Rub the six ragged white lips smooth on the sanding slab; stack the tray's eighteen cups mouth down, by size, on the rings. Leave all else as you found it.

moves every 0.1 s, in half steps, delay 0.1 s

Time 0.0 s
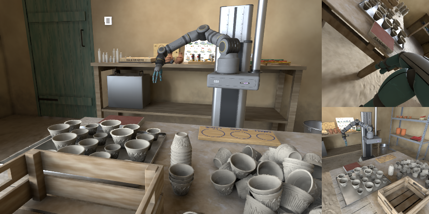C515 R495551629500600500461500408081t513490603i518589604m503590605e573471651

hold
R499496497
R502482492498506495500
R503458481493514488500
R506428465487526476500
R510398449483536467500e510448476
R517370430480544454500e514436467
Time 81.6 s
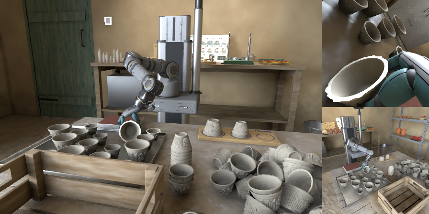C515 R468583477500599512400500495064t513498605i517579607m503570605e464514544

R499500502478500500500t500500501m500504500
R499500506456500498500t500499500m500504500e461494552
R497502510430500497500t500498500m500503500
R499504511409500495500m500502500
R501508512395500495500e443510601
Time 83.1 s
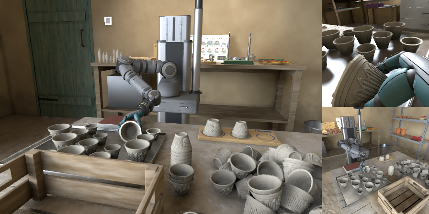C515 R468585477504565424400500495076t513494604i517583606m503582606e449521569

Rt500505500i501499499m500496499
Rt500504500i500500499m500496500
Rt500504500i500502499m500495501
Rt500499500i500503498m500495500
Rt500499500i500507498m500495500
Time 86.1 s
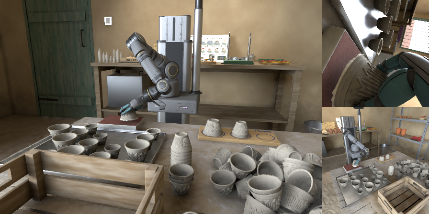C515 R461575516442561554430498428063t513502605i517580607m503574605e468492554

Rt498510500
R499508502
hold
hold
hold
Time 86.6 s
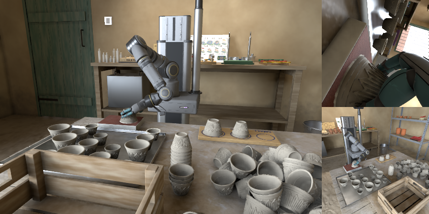C515 R461579517436554556433498426063t511501605i517580607m503574605e469495550

R488502519t502510501
R473504536
R447504545
R422504540
R408504524
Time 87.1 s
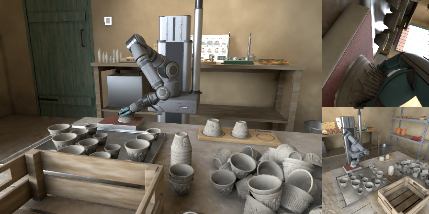C515 R457579522436554555433498426064t511501605i517580607m503574605e468493553

R407502503
R429502481
R459502462t503512500m501494500
R502502452e497520479
R538502450
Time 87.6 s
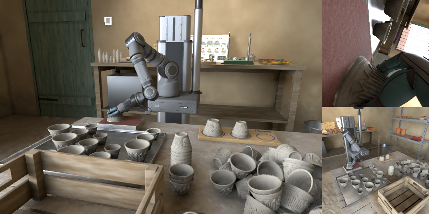C515 R443579520437553556433498426064t511500605i517579607m503573605e466490558

R571502459
R590502475
R589502500t504511501i499497500m501491499
R574502521e510508480
R539504539
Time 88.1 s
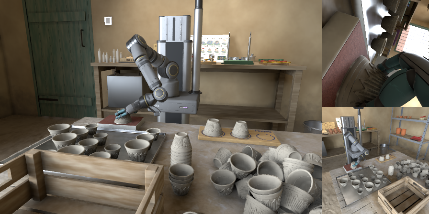C515 R456579515436553556433498426063t511502605i517580607m503575605e469494551

R500504549
R457504550
R428504542
R410504525e480482550
R409504504e481492539
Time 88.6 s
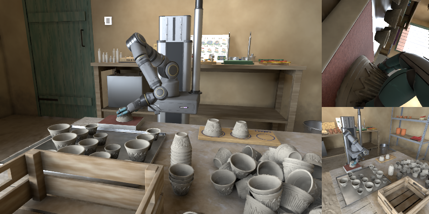C515 R453579523436554556433498426063t512501605i516579607m503574605e468491554

R427504480e483504521
R458504464i500499501m500493500
R499504453
R538504450t504513501i501498501m501495500
R571502459
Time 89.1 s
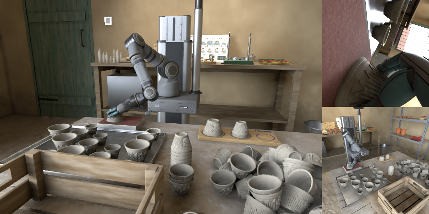C515 R444579518437553556433498426064t511500605i516579607m502573605e465492558

R590502475e518520455
R589502500m501492499
R576504517
R550504520
Rt505510500i499495500
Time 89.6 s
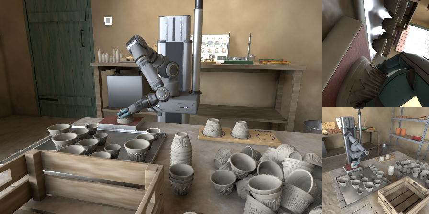C515 R458579515436554556433498426063t511502605i517580607m503575606e469494550

hold
R504502504
hold
Rt506512501i500497500
R511494496501498498500e510490498
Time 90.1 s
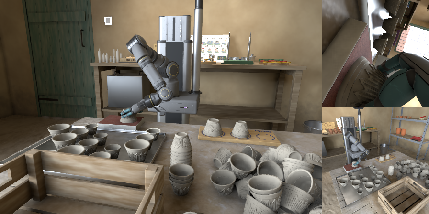C515 R461579517436554556433498426063t511500604i516578607m503574606e469494549

R528476485500492500500e531470495
R558460464500480500500e544464488
R593452443499468502500e554470476
R621454426499458502500t498513500m501496499e570474463
R642462416499452502500e580482455
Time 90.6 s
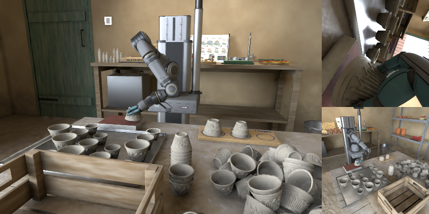C515 R470573511430553548442498419063t517500605i517578607m503572606e475490548

R650470413500448500500t496513500e581492453
R656476419500446500500e576504455
R659478427500444500500e570510458
R664478438500442500500e570512461
R668478449500442500500e570512466
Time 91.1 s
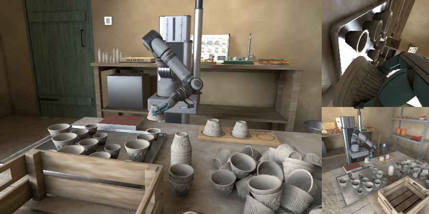C515 R500568494417553520475498403063t514500604i517578607m503573605e490489539

R671480462498442499500t498512501i500498500m501495500e572512471
R673480474498442499500e574512476
R673482487498442499500e576510482
R672484496500444500500e576512486
R663488500500446500500e572514489
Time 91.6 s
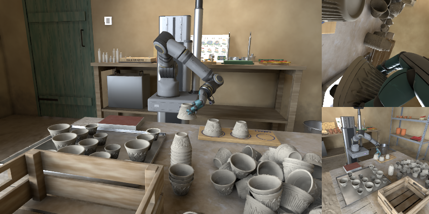C515 R535564487416553486515497401063t513500605i517578607m504573606e505491533

R642496501500454500500e565518490
R613506502500462500500e554520491
R577512502500474500500
R542510501
hold
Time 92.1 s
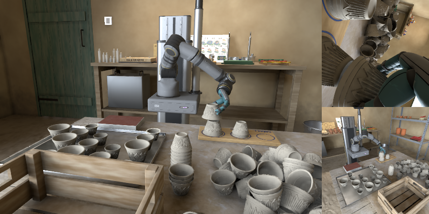C515 R560564486423552464541498409063t513500605i517578607m504573606e518495531

hold
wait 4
R496498500
hold
hold
R498498499
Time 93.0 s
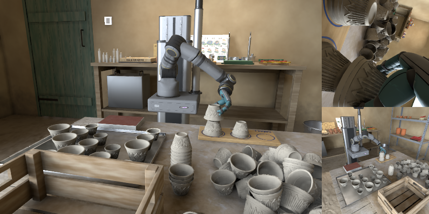C515 R561565486423552462543497410063t513500605i517578607m504573606e519495530

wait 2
R500522500
R501544498503500499500
R501564498
R501566498
R500556500
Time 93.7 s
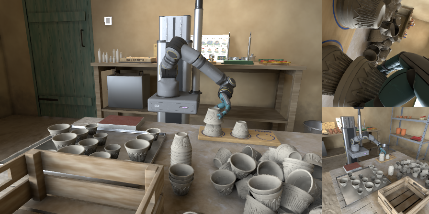C515 R561570486424553463543498410063t513500605i517578607m504573606e520498529

R500542500
R498524499
hold
hold
R500500500
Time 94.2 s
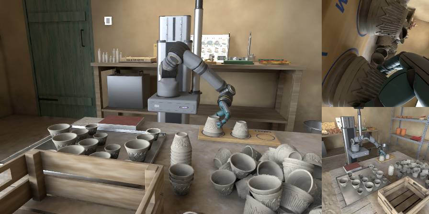C515 R562578486424553463543498410063t513500605i517578607m504573606e523503527

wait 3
Rt500509500m501496499
R497498501t500503500i500499500m500498500
R497496501t500499500i500501500m500501500
R497490501t500499500e494500499
R498470504501504498500t500499501i500502500m500502500e487488503
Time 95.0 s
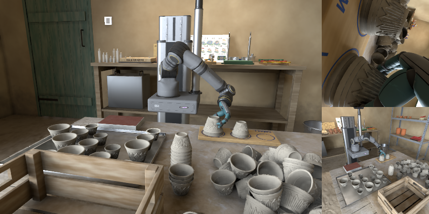C515 R562578486424553463543498410065t512498604i517578607m504574606e523503527

R495448506504510493500t500498501m500503500e480474508
R471428508507528481500t500498500i500505499m500507500e457458515
R439420510509546469500i500507498m500509499e433452518
R406432509510564458500t500499499e407454521
R385450508507574450500e392462525
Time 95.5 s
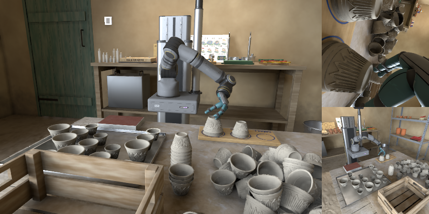C515 R556567487425562477528498404073t512496605i517582606m504582606e517498529

R369472507502578445500i500502499e382472531
R363486506498578445500e378478540
R359496506491578446500t501499500e378484549
R359500506485578448500e379488561
R358506508478580449500e383492569
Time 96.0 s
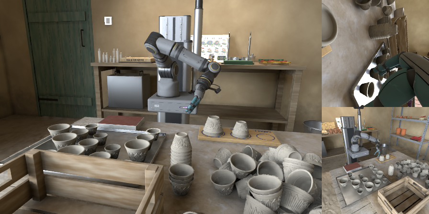C515 R531563490451587511474497403075t512495604i517581607m504584605e493491535

R357508510475580452500e387496580
R356510512469580454500e397500587
R355512513465578458500e407502594
R357514514460578463500e416506597
R359516515456578467500e430508597
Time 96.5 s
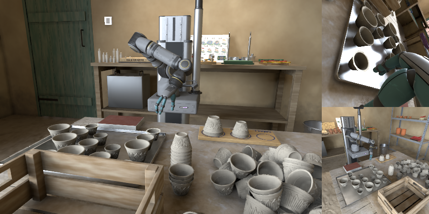C515 R504566492490599508427498432076t513494604i517581607m504584605e471491551

R360518518453578473500e441512593
R361518519451578478500e450514587
R364520518448578483500e461516574
R367522517445578489500e466520564
R369524518445578495500e473524545
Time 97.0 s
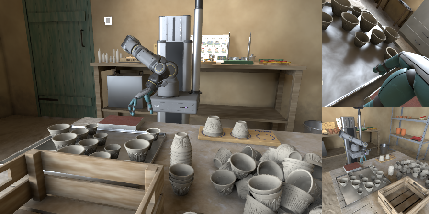C515 R477569494504597476402499480076t513494604i517581607m504584605e459493569

R369526518444578501500e477528529
R371526517445578508500e479534512
R372528515446578514500e480542495
R378528513448576519500e481550480
R383528511453572524500e483556467
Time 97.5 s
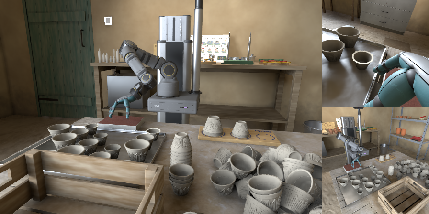C515 R450574496480581445406500534076t513494604i517581607m504584605e454499575

R400528509462562523500
R421524506470550521500
R451518505482532514500
hold
hold
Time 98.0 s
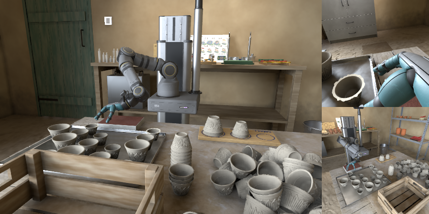C515 R432578497449563441425500566076t513494604i517581607m504584605e451509569

R498500499499502502500
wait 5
R501500498
hold
hold
hold
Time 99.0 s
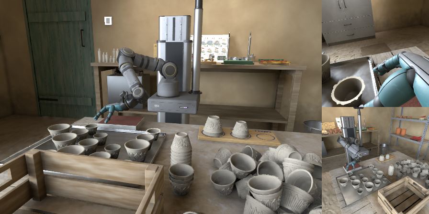C515 R431579497447562442426500567076t513494604i517581607m504584605e451510568

Rt500504500m500497500
R498500499t500506500i501499498m500494500
R499500497t500506500i501495498
R496504496t500506500m500495500
R486514484i500503499m500498500
R474526472t500510500i500500501m500495500
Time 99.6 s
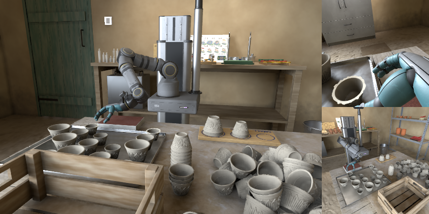C515 R431579496447562442426500567062t513502604i518576605m504578605e451510568

R467536464t500502500i500497500m499499500
R466538461t500506500i500492500m500498500
R468534466t500497500i500498500
R474530472
R483520480
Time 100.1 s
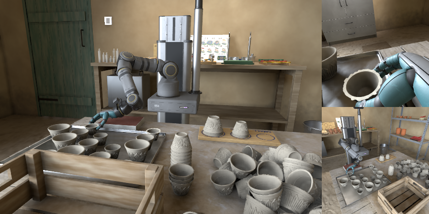C515 R425586490447562442426500567055t513507604i518573605m504575605e451515563

hold
hold
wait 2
Rt500506500i500496500m500495500
hold
Ri500496500m500495500
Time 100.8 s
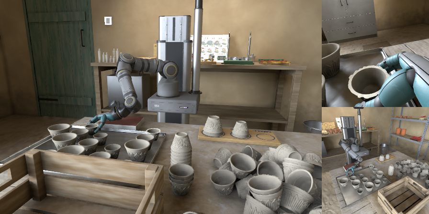C515 R423588488447562442426500567056t513505604i518574606m504574605e452517561

Rt500505500i500496500m500495500
Rt500505500i500496500m500495500
Ri500496500m500495500
Rt500499500i500500499m499495500
Rm499495500
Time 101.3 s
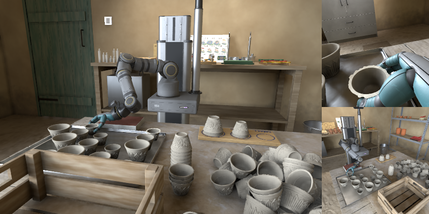C515 R423588488447562442426500567042t513512604i518568606m504566605e452517561

Rt500504500i500498500m499500500
Rt500511499i500494500m500500499
Rt501516498i500491500m501498499
hold
R505490498504496496500t501514498i499490499m500494499e497494510
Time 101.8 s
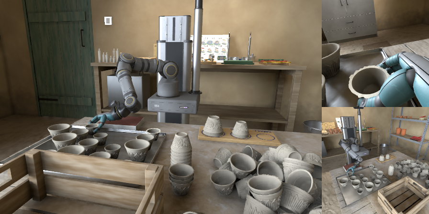C515 R423588488447562442426500567040t513513604i518567605m503565605e452517561

R519474494512488488500m500494499e498476517
R542464487529478477500e502460519
R565466481545466467500e508452511
R587476474562456459500e513460495
R596486469572450458500e519472476
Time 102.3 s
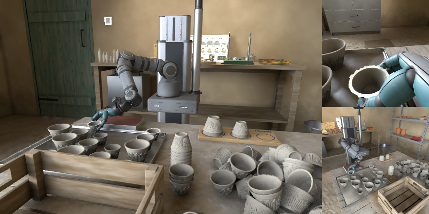C515 R429584486459574446420500560039t513514605i518566605m503564605e452513563

R602492465578446460500e525486454
R604496465581446466500e535496435
R607498464583446472500e545508417
R610500463585446477500e559520402
R602504465581448484500e567530399
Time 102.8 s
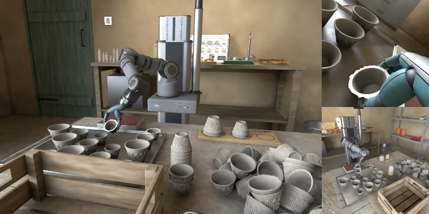C515 R447583482492598480405499531039t513513605i518566605m503564605e458510554

R591512469572454489500
R571518477556464494500
R550522485539476497500
R530520493524486501500
R513514495
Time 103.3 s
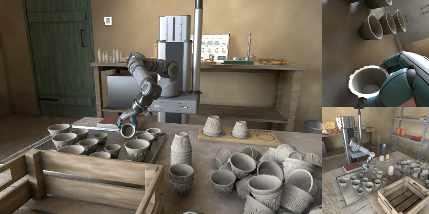C515 R467585477500595531400500498039t513513605i518566605m503564605e470516537

hold
R501502498500498500500
hold
hold
Rt500511498i500493499m500497499
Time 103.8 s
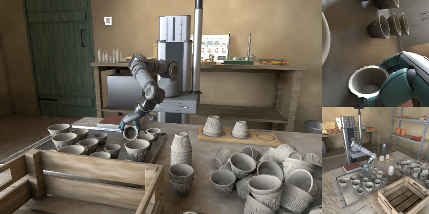C515 R469587477498593536400500495039t513513605i518566605m503564605e473517535

Rt500504500i500498500m500499500
Rt500499500i500501500m500501500
R499498502496500500500t500499500i500501500m500501500
R498498504480500499500t500498500i500502500m500502500
R497496505459500498500t500498500i500502500m500503500
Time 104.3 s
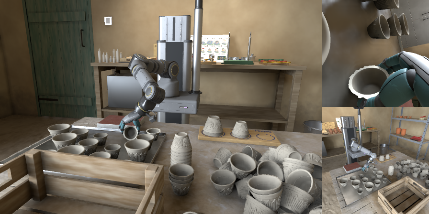C515 R469587477498593535400500494042t513512605i518568605m503565605e473517535

R498496508435500497500t500494500i500505500m500506500
R498496513413502495500i500505500m500507500e427458593
R499500515400502495500i500503500e425468606
R501502516396500493500e432484607
R504504515394500493500e441506598
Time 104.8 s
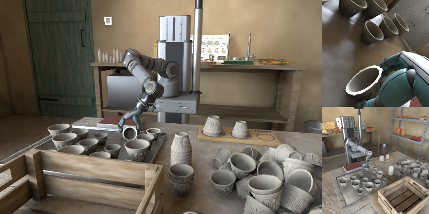C515 R468587477499600492400499495054t513506605i518573605m503572605e461510548

R506508514399498492500e450524583
R507508512408498492500e459540565
R506508510423498493500
R504504504448500497500
R502502501472500497500
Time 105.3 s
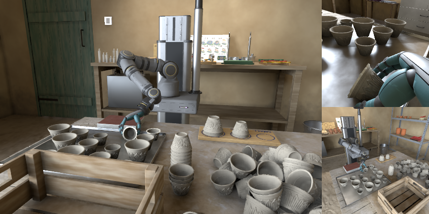C515 R469588477503573432400500495055t513505605i518573605m503573605e451514564

hold
hold
R500500500
hold
Rt500505500i500496500m500495500
hold
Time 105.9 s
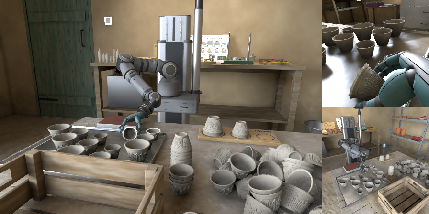C515 R469588477504565424400500495055t513505605i518573605m503573605e450517566

Rt500505500i500496500m500495500
Rt500504500i500495500m500495500
Rt500504500i500495500m500495500
Rt500504500i500495500m500495500
Rt500499500i500501500m500495500
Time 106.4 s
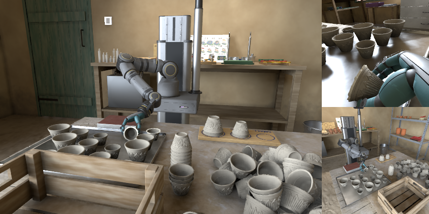C515 R469588477504565424400500495043t513511605i518567606m503565605e450517566

Rm500495500
Rt500501500i500499500m501500500
Rt500508499i500495499m500500499
Rt501514498i500491499m500498499
Rt501515498i500491499m500496499
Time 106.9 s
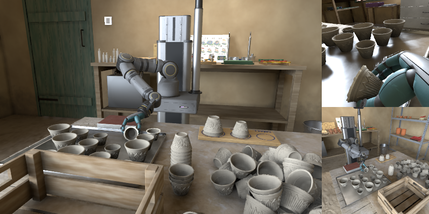C515 R469588477504565424400500495042t513511605i518566605m504563605e450517566

R498486504504496500500m500495499
R496464513516490499500t501514498i499489499m500494499
R491442527537480502500
R489432541560470505500e531376555
R490432553577462511500e549364553
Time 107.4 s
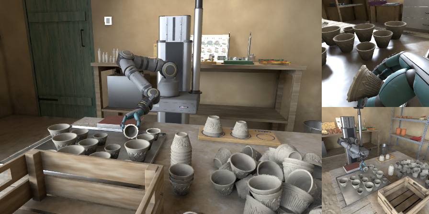C515 R468584479507570429400501491039t512512604i517565606m503562605e450511569

R491440558589458515500e561376539
R492448561592456521500e561400517
R493460559592456525500e555428493
R494472562591456532500e545450476
R494484562591458538500e539468457
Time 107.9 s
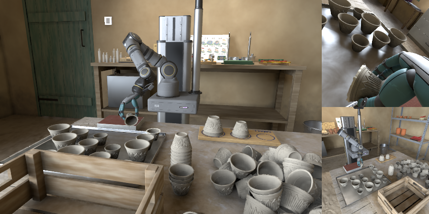C515 R466574491510596475405502468039t512512604i517565606m503562605e461488576

R495496564590458544500e535482443
R495508564587458550500e534494432
R495520564582460556500e532506422
R497530565575460560500e529520414
R497538561567464560500
